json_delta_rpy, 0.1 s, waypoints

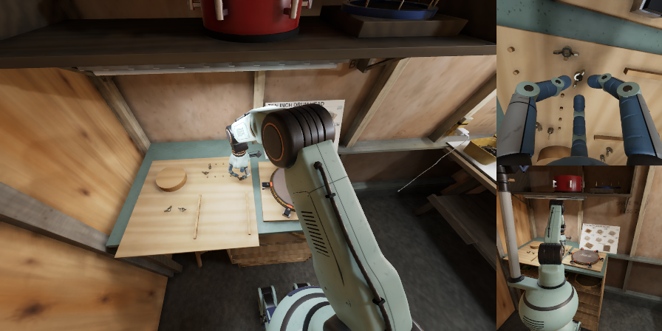R 543 198 59, 0 -1 -100, -93 36 0, 27, tips 0 -22 146, 19 11 146, -19 11 147. Base. Head -5 50. Camera 49 203 708, 64 -6 -77, -9 -100 0

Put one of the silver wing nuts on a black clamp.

{"arm": {"position": {"x": 0.2, "y": 0.0, "z": -32.1}, "rotation": {"roll": 0.4, "pitch": 0.4, "yaw": -0.3}, "thumb": {"thumb_x": 0.0, "thumb_y": -0.1, "thumb_z": 0.0}, "index": {"index_x": -0.4, "index_y": -0.3, "index_z": -0.1}, "middle": {"middle_x": -0.1, "middle_y": 0.0, "middle_z": 0.0}}, "base": {"forward": -0.1, "left": 0.1, "turn_left": 0.0}, "head": {"pan": 0.1, "tilt": 0.0}}
